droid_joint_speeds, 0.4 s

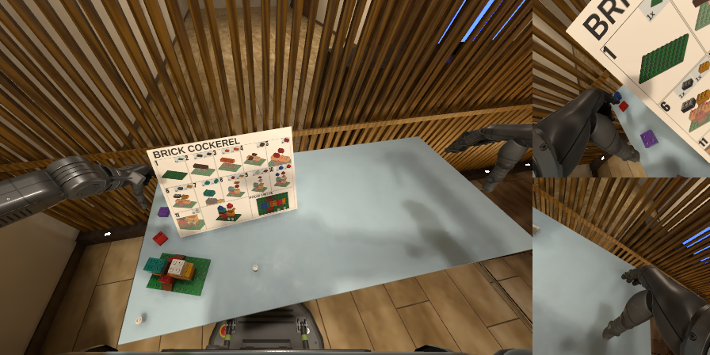R joints 40 110 -30 114 -82 54 -164, 395 -469 293, 0 0 -100, 100 0 0, 96, tips 15 -12 123, 21 106 124, 4 106 125, -13 107 122, -28 104 102. L joints 100 82 -112 116 55 -46 50, 455 380 111, 0 0 -100, -100 0 0, 70, tips 15 12 123, 16 -103 125, 6 -44 74, -10 -40 66, -21 -39 59. Torso joints 235. Base. Head 0 46. Camera 117 0 597, 63 0 -78, 0 -100 0

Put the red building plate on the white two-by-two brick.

[0.00, 0.00, 0.00, 0.00, 0.00, 0.00, 0.00, 0.00, 0.000, 0.000, 0.000, 0.000, 0.000, 0.000, 0.000, 0.000, 0.000, 0.000, 0.000, 0.000, 0.000, 0.000, 0.000, 0.01, 0.00, 0.01, -0.06, 0.13, 0.07, -0.21, 0.33, 0.000, -0.020, 0.005, -0.003, 0.013, 0.006, 0.000, 0.000, 0.000, 0.000, 0.000, 0.000, 0.000, 0.000, 0.000, 0.000, 0.000, 0.000, 0.000, 0.00, 0.00]
